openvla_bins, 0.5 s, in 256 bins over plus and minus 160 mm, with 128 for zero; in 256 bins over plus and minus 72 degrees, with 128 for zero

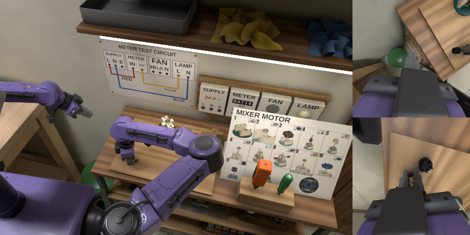R -190 178 1078, 0 67 75, -16 -74 66, 13. L -376 -15 1114, 45 35 82, 53 63 -56, 0. Base. Camera 947, 0 -67 -74

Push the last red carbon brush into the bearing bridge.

140 71 79 128 140 140 0 128 128 128 128 128 128 0 128 128 128
